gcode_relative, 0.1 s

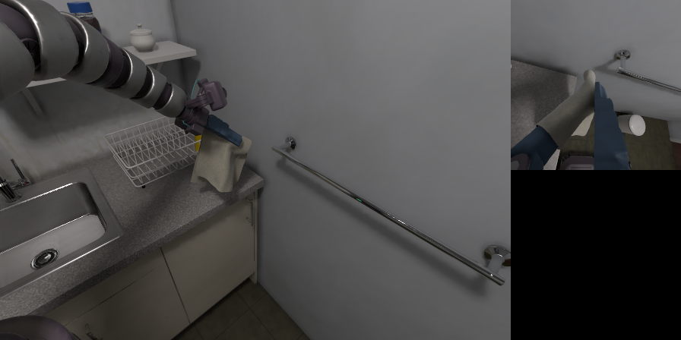R 685 245 1179, 71 -15 -69, 23 -87 43, 2. Camera 280 -316 1594, 52 60 -61, 76 -65 0

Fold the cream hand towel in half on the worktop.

G91 G1 X0.0 Y0.0 Z0.0 A0.0 B0.0 C0.0 S0.0
